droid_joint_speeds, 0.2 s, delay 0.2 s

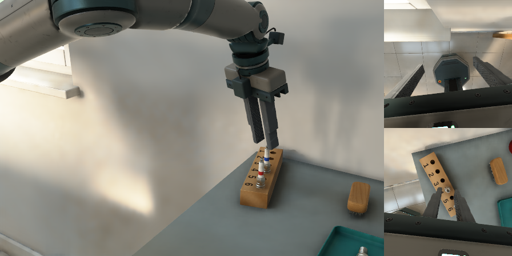R joints 39 118 -54 102 -77 61 -158, 352 -758 964, 22 -13 -97, -50 -87 0, 32. L joints 118 13 -87 93 -62 98 -98, 522 -20 1145, 0 0 -100, 0 -100 0, 128. Torso joints 628. Camera -475 -981 1328, 84 40 -37, 42 -91 -2

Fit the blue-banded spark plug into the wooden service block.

[-0.02, 0.08, 0.24, -0.07, 0.13, 0.24, -0.06, 0.75, 0.00, 0.00, 0.00, 0.00, 0.00, 0.00, 0.00, 0.00, 0.000]
